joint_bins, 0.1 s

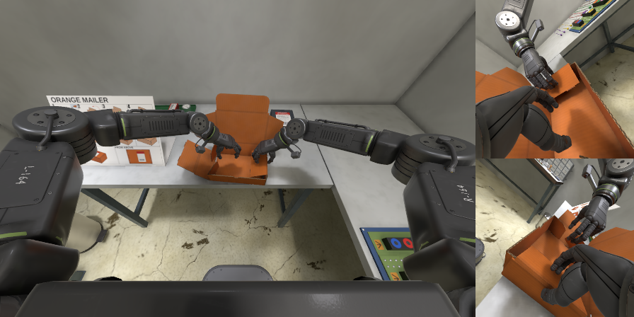R joints 80 40 -101 85 114 -45 -53, 530 -107 925, 0 0 -100, 12 99 0, 34, tips 13 16 104, 17 62 105, 4 64 105, -11 59 102, -23 60 92. L joints 90 30 -112 86 117 -36 -42, 537 38 951, 2 0 -100, -16 99 0, 51, tips 13 -8 104, 20 -71 105, 5 -71 105, -8 -33 55, -18 -33 50. Torso joints 787. Base. Head 0 52. Camera 130 -1 1450, 62 0 -79, 0 -100 0

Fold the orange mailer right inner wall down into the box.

128 128 128 128 128 128 128 104 128 128 128 128 128 128 128 128 128 128 128 128 128 128 128 122 126 138 109 135 111 101 161 128 128 128 128 128 128 128 128 128 128 128 128 128 128 128 128 128 128 128 128 128
